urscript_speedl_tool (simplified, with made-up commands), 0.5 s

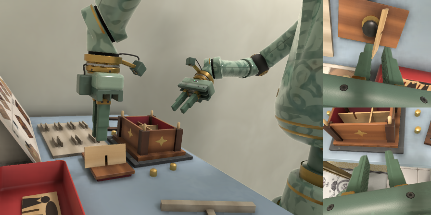R 69 132 753, -55 62 -56, -72 0 70, 26. L -110 147 470, 0 100 0, 49 0 -87, 17. Base. Camera 231, 2 18 98, 100 -9 0

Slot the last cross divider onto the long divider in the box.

right: speedl(in_tool([0.000, 0.000, 0.000, 0.00, 0.00, 0.00]), a=5)
right: rq_move(195)
left: speedl(in_tool([0.000, 0.006, 0.056, 0.00, 0.00, 0.00]), a=5)
left: rq_move(217)
set_base([0.000, 0.000, 0.000])
